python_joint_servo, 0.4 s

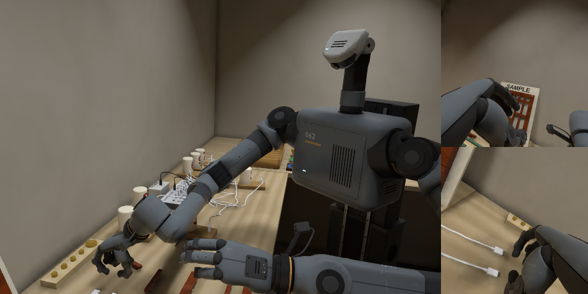R joints 47 25 -46 72 13 -98 99, 682 -199 57, 1 0 -100, 50 -86 1, 11, tips 17 27 107, 26 66 109, 6 44 75, -13 40 67. L joints 17 55 -31 114 29 -2 75, 614 105 257, 32 -87 -37, -83 -6 -56, 34, tips 17 -22 123, 26 -72 125, 6 -72 124, -13 -40 67. Torso joints 693. Base. Camera 891 560 607, -55 -79 -26, -82 57 3
right.servo_j([0.822, 0.437, -0.799, 1.264, 0.227, -1.708, 1.732])
right.gripper.move(0.011)
right.move_thumb(0.017, 0.027, 0.107)
right.move_index(0.026, 0.066, 0.109)
right.move_middle(0.006, 0.044, 0.075)
right.move_ring(-0.013, 0.040, 0.067)
left.servo_j([0.294, 0.955, -0.538, 1.992, 0.499, -0.032, 1.305])
left.gripper.move(0.034)
left.move_thumb(0.017, -0.022, 0.123)
left.move_index(0.026, -0.072, 0.125)
left.move_middle(0.006, -0.072, 0.124)
left.move_ring(-0.013, -0.040, 0.067)
torso.move(0.693)
base.move(0.000, 0.000, 0.000)

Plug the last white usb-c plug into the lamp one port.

right.servo_j([0.816, 0.441, -0.831, 1.243, 0.238, -1.672, 1.757])
right.move_middle(0.006, 0.043, 0.075)
right.move_ring(-0.013, 0.039, 0.066)
left.servo_j([0.294, 0.955, -0.539, 1.991, 0.499, -0.030, 1.304])
left.move_thumb(0.017, -0.021, 0.123)
